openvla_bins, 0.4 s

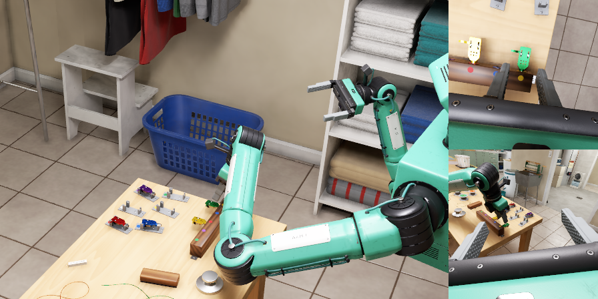R 281 -137 2131, -94 20 -26, -32 -75 58, 110. L -12 123 2081, -37 70 61, 40 -47 78, 40. Camera 1321, 5 -84 -55

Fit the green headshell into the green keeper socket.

128 128 128 128 128 128 255 128 130 129 127 127 126 86
